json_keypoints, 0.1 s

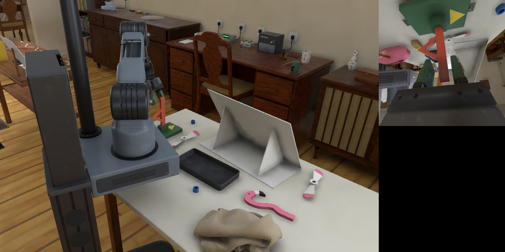R 295 410 947, 20 -57 -80, 94 33 0, 38. Base. Camera -169 -897 1556, 38 79 -47, 90 -43 1
{"arm": {"points": [271.1, 478.5, 1043.1, 267.6, 400.7, 947.3, 322.1, 419.9, 947.1]}, "base": [0.0, 0.0, 0.000]}

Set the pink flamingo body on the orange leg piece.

{"arm": {"points": [264.5, 497.8, 1053.6, 260.9, 420.1, 957.7, 315.5, 439.3, 957.6]}, "base": [0.1, 0.0, 0.000]}
